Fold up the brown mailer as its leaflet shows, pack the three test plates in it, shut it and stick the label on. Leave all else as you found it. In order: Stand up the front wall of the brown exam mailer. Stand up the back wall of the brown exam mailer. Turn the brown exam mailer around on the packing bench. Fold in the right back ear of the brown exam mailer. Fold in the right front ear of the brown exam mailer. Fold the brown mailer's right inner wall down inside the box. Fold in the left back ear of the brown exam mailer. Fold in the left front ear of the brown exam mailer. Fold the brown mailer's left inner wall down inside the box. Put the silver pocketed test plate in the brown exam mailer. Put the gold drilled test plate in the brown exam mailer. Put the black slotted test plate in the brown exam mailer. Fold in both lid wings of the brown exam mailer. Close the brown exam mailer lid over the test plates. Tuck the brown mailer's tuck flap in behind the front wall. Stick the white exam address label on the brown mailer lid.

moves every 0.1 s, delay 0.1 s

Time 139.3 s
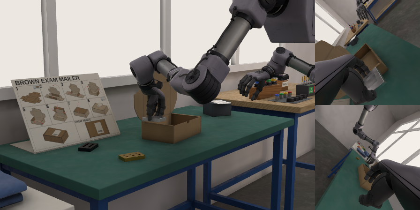C509 R604566714456589489429458443042t515519625i523575626m505576626r487575622l466576609e694548679 L500577654488599508446500416044t515483624i523424625m505424625r487427621l467430610e537542568

L535499562
L535500562
L534502560
L531508556
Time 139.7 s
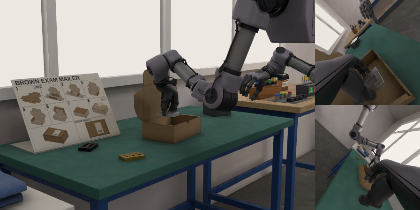C509 R604566714456589489429458443042t515519625i523575626m505576626r487575622l466576609e694548679 L514578680489599508446500416044t515483624i523424625m505424625r487427621l467430610e558551603

L526516547
L516529530
L507540515
L500541503
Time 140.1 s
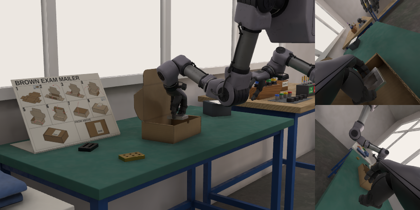C509 R604566714456589489429458443042t515519625i523575626m505576626r487575622l466576609e694548679 L522589694489599507445500416044t515483624i523424625m505424625r487427621l467430610e567550616

L498535500
L498526499
L499519499t502476494i499514497m500508498
L500511499t501492499i500505499m500503499r500501500
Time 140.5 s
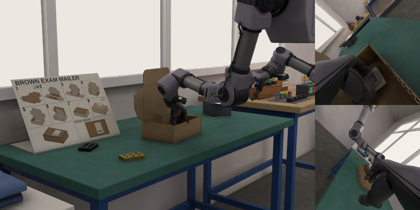C509 R604566714456589489429458443042t515519625i523575626m505576626r487575622l466576609e694548679 L521601695488599508445500416044t515483624i523424625m505424625r487427621l467430610e567550615

Lt500501500i500499500m500499500r500499500
Ll500499500
Li500499500m500499500r500498500l500498500
L499500500t500500499m500499500r500498500
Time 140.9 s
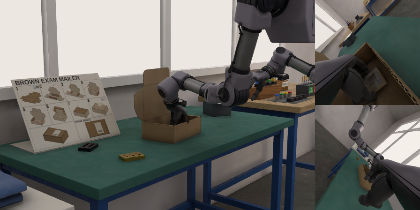C509 R604566714456589489429458443042t515519625i523575626m505576626r487575622l466576609e694548679 L521602694488599508446500416049t515485624i523422625m505422625r487426621l467428610e567550615

Lt500502500i500497500m500497500r500496500l499496500
Lt500507500i501493500m500494500r499491500l498492500
Lt500507500i501493500m500494500r499490500l498488500
Lt500504500i500496500r499494500
Lt500500501i500501500m500499500
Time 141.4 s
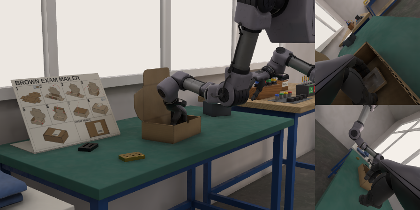C509 R604566714456589489429458443042t515519625i523575626m505576626r487575622l466576609e694548679 L521602695488599508446500416061t515492624i524415625m505416625r486417621l465418610e567550615

Lt500499500i500501500
Lm500501500
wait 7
L493476488
L486453475
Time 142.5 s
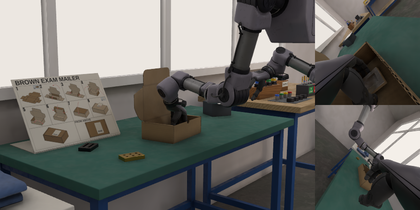C509 R604566714456589489429458443042t515519625i523575626m505576626r487575622l466576609e694548679 L521601694489599508446500416060t515491624i524416625m505416626r486416621l464415610e566551614

L480445465
L478453461
L474466453
L470481445
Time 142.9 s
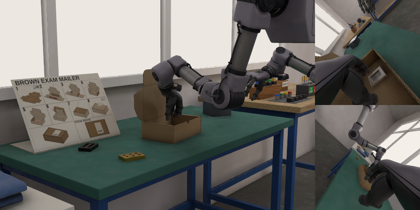C509 R604566714456589489430458443042t515519625i523575626m505576626r487575622l466576609e694548679 L513580680488599508446500416060t515491624i524416625m505416625r486416621l464415610e555551598

L467493439
L467498439
L468500440500498499500
L468502439500494499500t500501500i500499500m500498500r500498500l500499500
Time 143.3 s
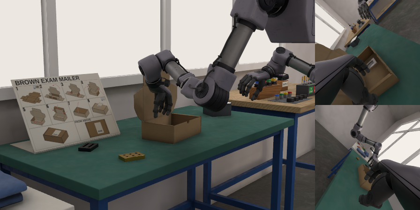C509 R604566714456589489430458443042t515519625i523575626m505576626r487575622l466576609e695548679 L500577655488599508446500416060t515491624i524416625m505416625r486416621l464415610e535540564

L471507441500484500500
L473511442500473500500i500499500l500499500
L478513448500466500500t500502500i500498500m500498500r500498500l500498500
L480513453500463500500t500501500m500499500r500499500l500499500
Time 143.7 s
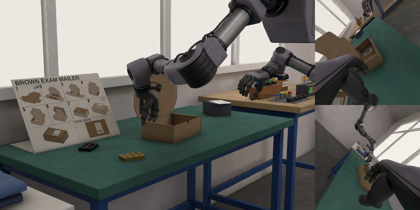C509 R604566714456589489430458443042t515519625i523575626m505576626r487575622l466576609e695548679 L488580630487599503472499404062t515492624i524415625m505414625r486414621l464414610e525511535

L484512461501465500500t500503500i500497500m500497500r500497500l500498500
L486511465501468500500
L487512466501469500500t500503500i500498500l500498500
L487512465500468501500t500503500i500498500m500498500r500498500l500498499
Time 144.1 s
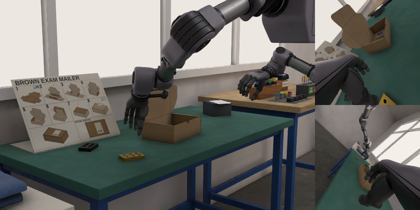C509 R604566714456589489430458443042t515519625i523575626m505576626r487575622l466576609e694548679 L481585613487599497521500402068t515494624i524412625m505411625r485411621l463412609e523495527

L488511468500471501500i500498500
L492507479501482501500
L496503491501492500500l500501500
L499501499500498500500l500501501
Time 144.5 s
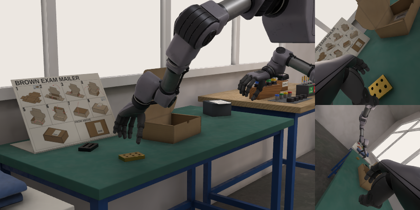C509 R604566714456589489430458443042t515519625i523575626m505576626r487575622l466576609e694548679 L477588602488599493551501414072t515497624i524410625m505410625r485410621l463410608e525494525

Ll500501501
hold
L499501499l500499500
L498510498
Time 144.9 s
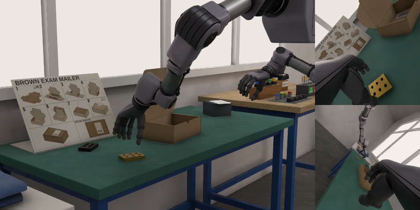C509 R604566714456589489429458443042t515519625i523575626m505576626r487575622l466576609e694548679 L477588602488599493552500414072t515497624i524410625m505410625r485410621l463411609e526495525

L499521499
L502528501
L501528501
L499525500
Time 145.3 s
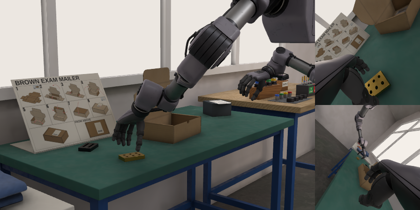C509 R604566714456589489429458443042t515519625i523575626m505576626r487575622l466576609e694548679 L477597602489599493552500414072t515497624i524410625m505410625r485410621l463410609e539515526

L499515500
L500505500
hold
Lt500497500i500501500m500502500r500502500l501504501
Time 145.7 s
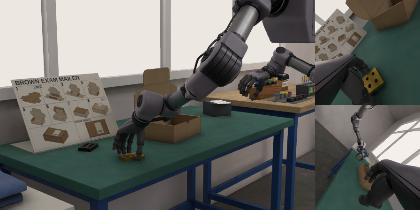C509 R604566714456589489429458443042t515519625i523575626m505576626r487575622l466576609e694548679 L476603602488599493552500414072t515497624i524410625m505410625r485410621l463410609e542520529

Lt500493500i500505500m500505500r501506500l501507501
Lt500490500i499508500m500508500r501509500l502509500
L500500500t500489500i499510500m500510500r501510500l502509500
Lt500489500i499511500m500511500r501510500l502509500
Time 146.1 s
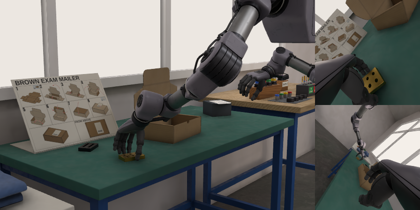C509 R604566714456589489429458443042t515519625i523575626m505576626r487575622l466576609e694548679 L477603602488599493552500414058t515489624i524416625m505416626r486417621l465419610e542520529

Lt500490500i499511500m500511500l501504500
Lt501492499i500504499m500502499l500502500
Lt502477495i499510498m500504498
Lt503463488i499517496m500508497
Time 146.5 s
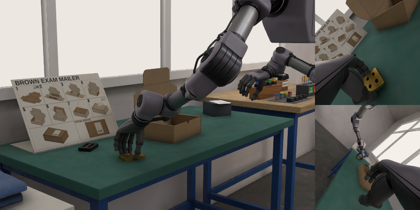C509 R604566714456589489429458443042t515519625i523575626m505576626r487575622l466576609e694548679 L476603602488599493552500414046t515484624i523423625m505422626r487425621l466425610e542520529

Lt503463488i499519496m500510497r500505499
Lt504462488i498523495m500514497l500501500
Ll501503500
hold
Lt504464488i498521496m500512497
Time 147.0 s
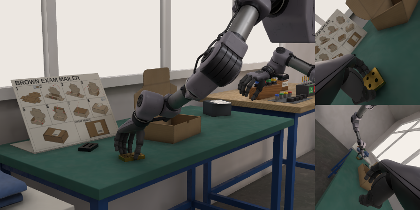C509 R604566714456589489429458443042t515519625i523575626m505576626r487575622l466576609e694548679 L477603602488599493552500414044t515482624i523423626m505422625r487426621l467428610e542520528

Lt504466489i498519496r500503500
Lt503468490i499518496m500511497
Lt503469491
Lt503470492i499517497
Lt503471492
Lm500510497
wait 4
L500481500500501500500
L501463503500504500500
L505457518500516500500
L512463532500527499500
